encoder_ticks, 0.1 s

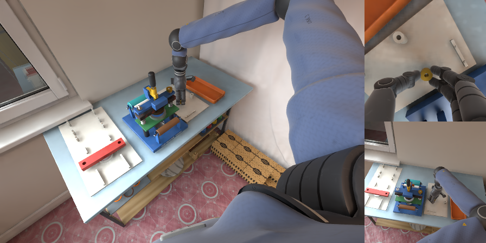R joints 105 43 -126 94 -63 9 -19, 802 -354 51, -1 1 -100, -94 35 1, 19, tips 0 -21 176, 15 21 178, -15 19 178. Torso joints 643. Base. Camera 127 -41 715, 59 -28 -76, -44 -90 0
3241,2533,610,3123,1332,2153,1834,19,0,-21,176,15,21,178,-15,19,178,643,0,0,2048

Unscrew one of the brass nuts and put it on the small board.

3228,2533,610,3119,1342,2142,1833,4,0,-12,173,15,13,176,-15,13,176,643,0,0,2048
